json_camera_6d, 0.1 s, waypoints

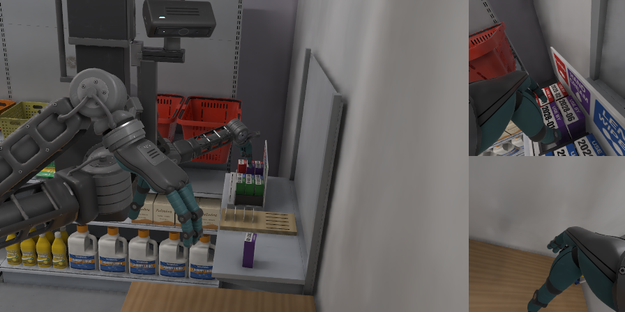R -112 106 745, -6 92 38, 90 21 -38, 96, tips 15 -12 123, 21 106 124, 4 106 125, -13 107 122. L 72 25 2095, 21 90 38, -5 39 -92, 39, tips 16 -9 124, 15 -83 125, 7 -44 72, -10 -40 65. Base. Camera 953, 7 -92 -38
{"right": {"position": [-0.112, 0.106, 0.745], "rotation": [0.428, -0.319, 0.846, 0.902, 0.214, -0.376], "gripper": 0.096, "thumb": [0.015, -0.012, 0.123], "index": [0.021, 0.106, 0.124], "middle": [0.004, 0.106, 0.125], "ring": [-0.013, 0.107, 0.122]}, "left": {"position": [0.072, 0.025, 2.095], "rotation": [0.977, -0.174, -0.124, -0.047, 0.394, -0.918], "gripper": 0.039, "thumb": [0.016, -0.009, 0.124], "index": [0.015, -0.083, 0.125], "middle": [0.007, -0.044, 0.072], "ring": [-0.010, -0.040, 0.065]}, "base": [0.000, 0.000, 0.000]}

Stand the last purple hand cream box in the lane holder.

{"right": {"position": [-0.112, 0.106, 0.745], "rotation": [0.428, -0.319, 0.846, 0.902, 0.214, -0.376], "gripper": 0.096, "thumb": [0.015, -0.012, 0.123], "index": [0.021, 0.106, 0.124], "middle": [0.004, 0.106, 0.125], "ring": [-0.013, 0.107, 0.122]}, "left": {"position": [0.068, 0.051, 1.993], "rotation": [0.977, -0.174, -0.122, -0.047, 0.383, -0.922], "gripper": 0.040, "thumb": [0.016, -0.009, 0.124], "index": [0.015, -0.083, 0.125], "middle": [0.007, -0.044, 0.074], "ring": [-0.010, -0.040, 0.066]}, "base": [0.000, 0.000, 0.000]}
